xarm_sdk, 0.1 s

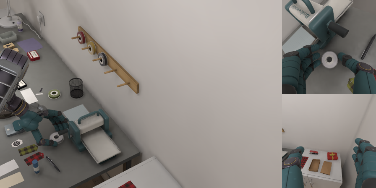R 624 81 575, 60 77 -23, 80 -60 7, 202, tips 0 -119 232, 37 116 235, 0 116 235, -37 116 235. L -5 912 42, 61 16 -78, -5 -97 -23, 72, tips 0 51 232, 37 -49 235, 0 -49 235, -37 -49 235. Camera 632 -354 1539, -11 74 -66, 98 19 4
right.set_servo_cartesian([624.2, 80.8, 575.5, 161.8, -76.3, 70.6])
right.set_gripper_position(850)
right.move_thumb(0.0, -119.0, 232.1)
right.move_index(36.8, 116.3, 234.7)
right.move_middle(0.0, 116.3, 234.7)
right.move_ring(-36.8, 116.3, 234.7)
left.set_servo_cartesian([-5.4, 912.0, 41.9, -163.6, -35.5, -12.4])
left.set_gripper_position(304)
left.move_thumb(0.0, 51.2, 231.7)
left.move_index(36.8, -49.3, 234.6)
left.move_middle(0.0, -49.3, 234.6)
left.move_ring(-36.8, -49.3, 234.6)

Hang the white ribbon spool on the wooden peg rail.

right.set_servo_cartesian([624.3, 81.5, 575.6, 161.5, -76.4, 70.8])
left.set_servo_cartesian([-4.9, 912.4, 41.3, -163.3, -35.4, -12.6])
left.set_gripper_position(272)
left.move_thumb(0.0, 46.2, 230.7)
left.move_index(36.9, -47.1, 234.1)
left.move_middle(0.0, -47.1, 234.1)
left.move_ring(-36.9, -47.1, 234.1)
